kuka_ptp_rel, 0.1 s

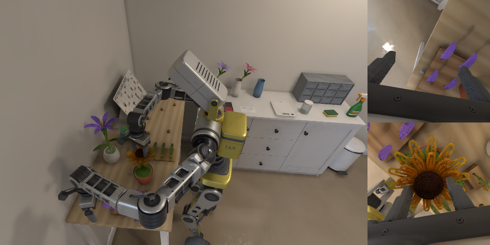R joints 100 -14 -86 73 -81 94 -164, 359 157 249, 0 0 -100, 95 -31 0, 60. L joints 120 70 -124 89 -80 85 -142, 440 440 202, 0 0 -100, 39 -92 0, 110. Torso joints 469. Base. Camera 25 753 1031, 15 -73 -66, -97 -23 4

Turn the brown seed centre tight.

R: GRIP(56.6)
